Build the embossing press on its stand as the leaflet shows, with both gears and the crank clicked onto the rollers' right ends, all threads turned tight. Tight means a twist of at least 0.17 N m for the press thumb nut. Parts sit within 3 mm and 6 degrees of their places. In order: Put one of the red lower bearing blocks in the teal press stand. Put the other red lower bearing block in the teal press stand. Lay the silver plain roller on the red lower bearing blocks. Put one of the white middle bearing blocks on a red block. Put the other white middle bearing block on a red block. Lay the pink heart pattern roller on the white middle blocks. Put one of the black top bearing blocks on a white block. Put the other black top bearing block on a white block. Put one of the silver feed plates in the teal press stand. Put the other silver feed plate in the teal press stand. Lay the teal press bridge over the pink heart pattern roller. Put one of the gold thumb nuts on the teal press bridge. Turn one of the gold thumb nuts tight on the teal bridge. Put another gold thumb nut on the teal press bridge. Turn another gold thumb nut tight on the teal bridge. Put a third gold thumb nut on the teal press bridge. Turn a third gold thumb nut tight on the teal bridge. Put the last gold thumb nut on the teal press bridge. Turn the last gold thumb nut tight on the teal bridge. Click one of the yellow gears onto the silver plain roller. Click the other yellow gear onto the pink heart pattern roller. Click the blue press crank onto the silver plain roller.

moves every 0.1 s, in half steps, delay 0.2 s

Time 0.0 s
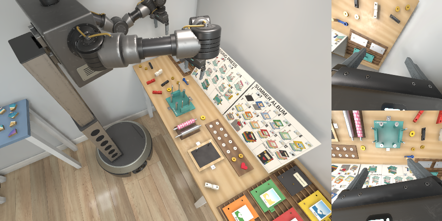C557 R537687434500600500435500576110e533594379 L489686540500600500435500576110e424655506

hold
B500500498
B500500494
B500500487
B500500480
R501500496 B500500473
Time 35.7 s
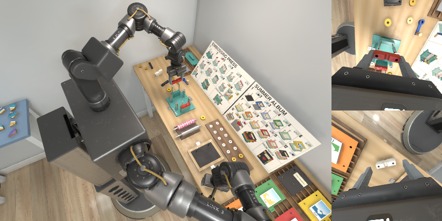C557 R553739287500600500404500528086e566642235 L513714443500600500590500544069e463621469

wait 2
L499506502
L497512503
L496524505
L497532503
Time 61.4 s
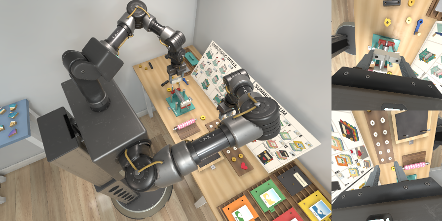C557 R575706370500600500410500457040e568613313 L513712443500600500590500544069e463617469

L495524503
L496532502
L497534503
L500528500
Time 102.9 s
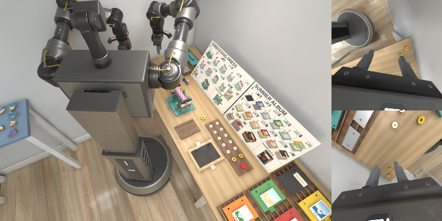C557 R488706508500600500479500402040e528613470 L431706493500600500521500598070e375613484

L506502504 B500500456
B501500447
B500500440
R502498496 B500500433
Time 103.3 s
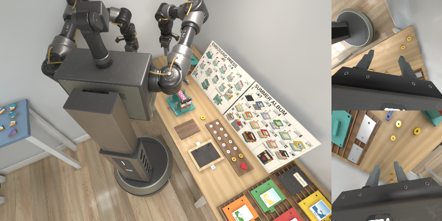C557 R507706500500600500466500406040e540613458 L449706493500600500534500594070e390613490

B500500428
B500500423
L502500500 B500500420
B500500417
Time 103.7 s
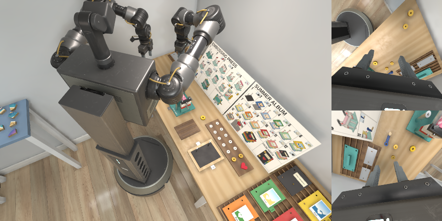C557 R530706485500600500449500414040e556613434 L471706489500600500550500586070e415613497

R499500498500502500500 B500500415
B500500414
B500500416
B500500418
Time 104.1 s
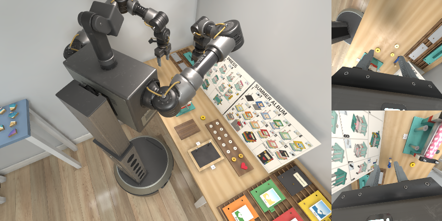C557 R555706459500600500429500429040e568613403 L499706476500600500570500572070e447613498

B500500420
B500500425
B500500430
B500500436
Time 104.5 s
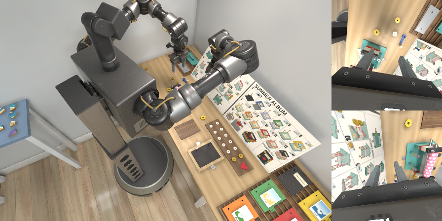C557 R572706429500600500415500447040e572613372 L522706459500600500584500554070e476613492

R499498501 B500500443
L499500501 B500500451
R497498503 B500500459
L498500503 B500500468
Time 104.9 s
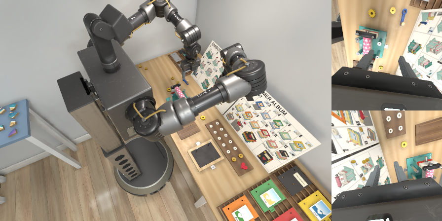C557 R580706405500600500407500462040e570613349 L536706443500600500592500538070e496613484

R498500503500498500500 B500500477
B500500488
R499500504 L498500503
hold
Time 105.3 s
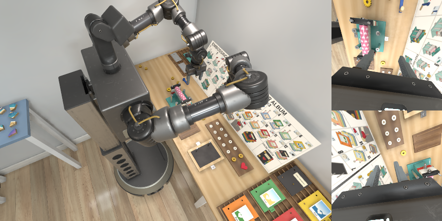C557 R582706395500600500405500468040e568613340 L541706436500600500595500532070e504613479

L499500502
hold
hold
L497500512
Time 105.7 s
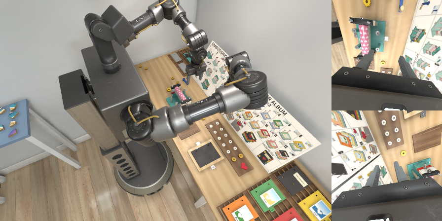C557 R582706395500600500405500468040e568613340 L540706436500600500595500532070e504613480

L493500532500504500500
L487502563500518500500
L483502587500536500500
L480504598500558500500
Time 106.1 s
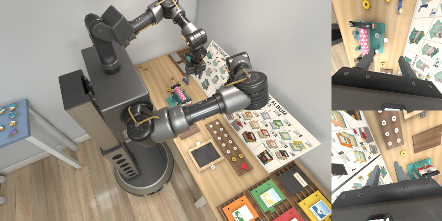C557 R582706395500600500405500468040e568613340 L539707442500600500596500527070e501613484

L479506604500576500500e450486560
L479508599500586500500e450486553
L479508599500588500500e450488549
L479510599500590500500e452492547
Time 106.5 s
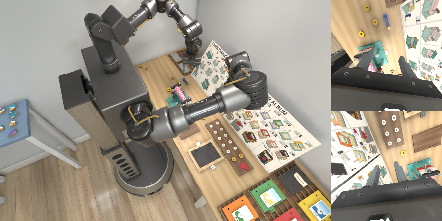C557 R582706395500600500405500468040e568613340 L534708465500600500596500471070e491611497

L481510600500588500500e453504548
L479514599500588500500e453518548
L480518598500588500500e452530550
L480518598501588498500e453528545
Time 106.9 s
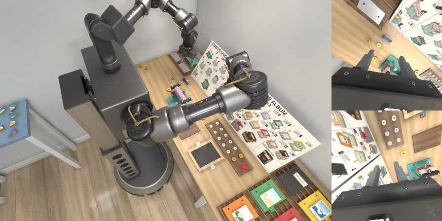C557 R582706395500600500405500468040e568613340 L531710483500600499567500425070e481612507

L480518598501588498500e456528540
L480522598500590500500e458534537
L480522598500590500500e466532530
L480528598500590500500e468532527
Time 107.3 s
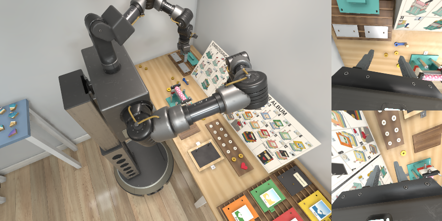C557 R582706395500600500405500468040e568613340 L526714503500600499511500401070e472618515

L481530596501588498500e473534523
L481536593501590498500e482534517
L480540590501588498500e487538513
L483548587500584500500e493548510
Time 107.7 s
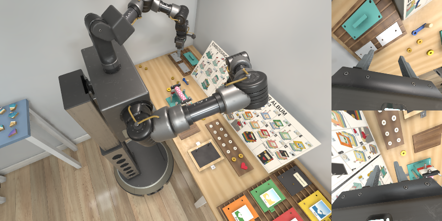C557 R582706395500600500405500468040e568613340 L522720523500600499450499413070e467625520

L483556580500576500500e502554504
L488560562501556498500
L492560540503536499500
L497546522503518499500
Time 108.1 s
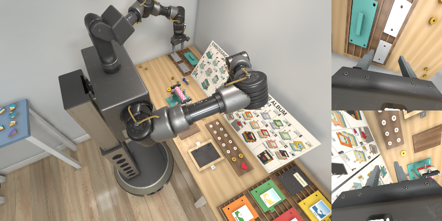C557 R582706395500600500405500468040e568613340 L519732539500600499414499449070e467635521

L500532507
L499514502
L498506499500500500500
hold
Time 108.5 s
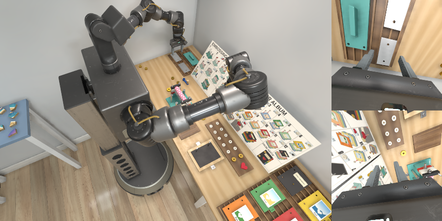C557 R582706395500600500405500468040e568613340 L518739542500600500410500456070e469639520

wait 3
L500498500
L503498499
hold
hold
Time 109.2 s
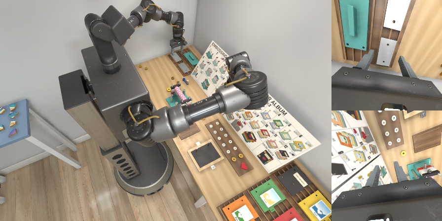C557 R582706395500600500405500468040e568613340 L518739542500600500410500456070e469639520

hold
L499508502
L496518507
L491534513
L491546518
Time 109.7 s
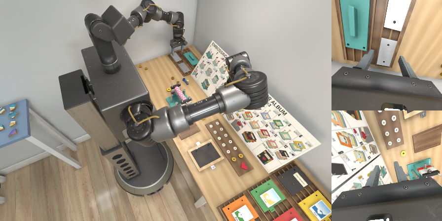C557 R582706395500600500405500468040e568613340 L519740542500600500410500456070e469641520

L494548513
L497542505
L500530500
L500518500
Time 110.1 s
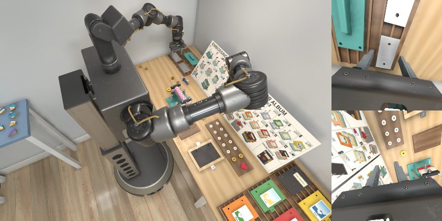C557 R582706395500600500405500468040e568613340 L517749545500600500410499456070e471647518

hold
hold
hold
L500500500500500500460
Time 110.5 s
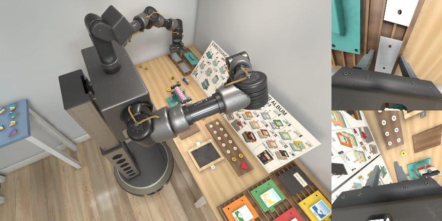C557 R582706395500600500405500468040e568613340 L517752545500600500410500456070e472649518

L500500500500500500460
L498500499500500500460
L498498499500500500460
L500498500500500500460
L500498500500500500490
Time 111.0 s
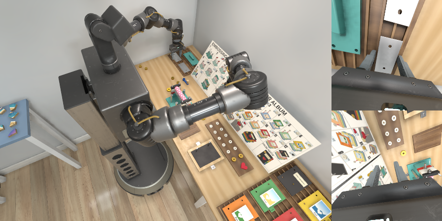C557 R582706395500600500405500468040e568613340 L517752545500600500410500456053e471649518

L501500498500500500490
L501500498500500500490
hold
hold
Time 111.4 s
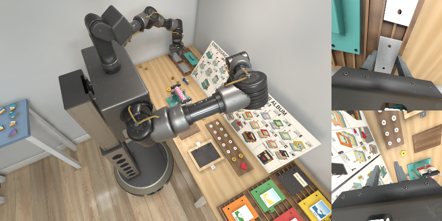C557 R582706395500600500405500468040e568613340 L517752545500600500410499456053e472649518

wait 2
L500484500
L500464500
L503432495501500498500
L507406486
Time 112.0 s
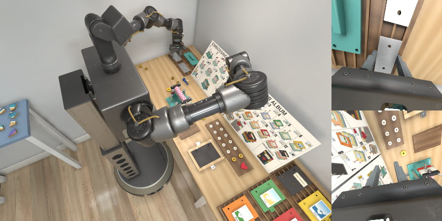C557 R582706395500600500405500468040e568613340 L517748545500600500410500456053e471647518

L516384470501500498500
L522380452501500496500
L530384431502500494500
L530394412502500494500
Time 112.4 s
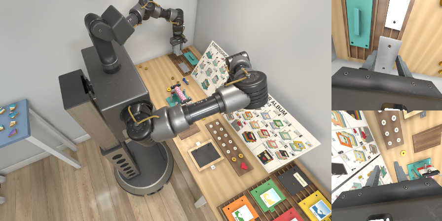C557 R582706395500600500405500468040e568613340 L520728540502600501410502456053e466632521

L528412394503500495500
L521430382503500495500
L516444369502500494500
L506458365502500494500e516466484
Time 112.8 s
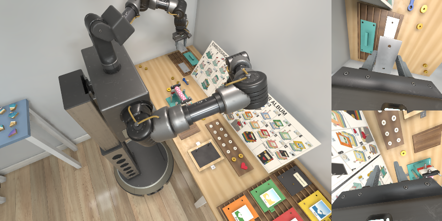C557 R582706395500600500405500468040e568613340 L526708516507600504410508457053e464620520

L498468359502500494500
L490478361502500494500
L484488359502500494500e548468460
L479496358502500494500e559460448
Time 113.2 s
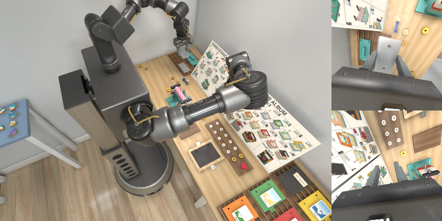C557 R582706395500600500405500468040e568613340 L526702492512599506411513457053e468615516

L474504360502500494500e569470440
L468510361502500494500e578484430
L463516362502500494500e588490415
L459522367502500494500
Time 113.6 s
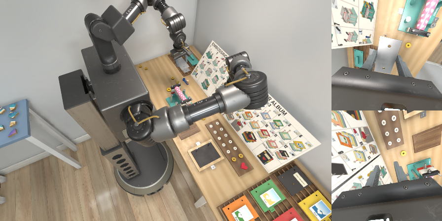C557 R582706395500600500405500468040e568613340 L521702463517598508412519457053e482608505

L457532367502500494500
L456540372502500494500e598494344
L457550382503500495500e590502327
L461560397502500497500e573530337
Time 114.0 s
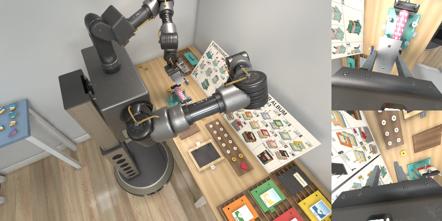C557 R582706396500600500405500468040e568613340 L513708436521597510413523458053e502608479

L474566427
L490566462
L501550488
L503530499
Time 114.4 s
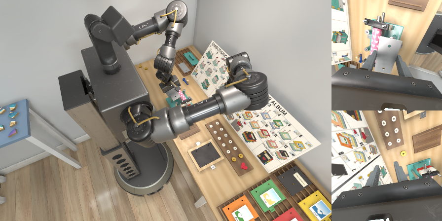C557 R582706395500600500405500468040e568613340 L508723420522597511413525458053e514617455

L503514502501500498500
L502508501
hold
L500500500
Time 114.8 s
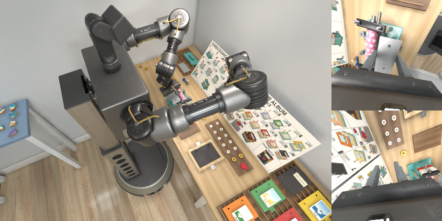C557 R582706395500600500405500468040e568613340 L508726420523597511413526458053e515622454

hold
hold
hold
hold
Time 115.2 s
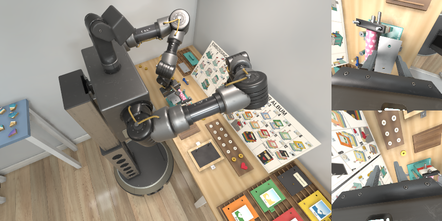C557 R582706395500600500405500468040e568613340 L508726420523597511413526458053e515622454

hold
hold
hold
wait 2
L500502500
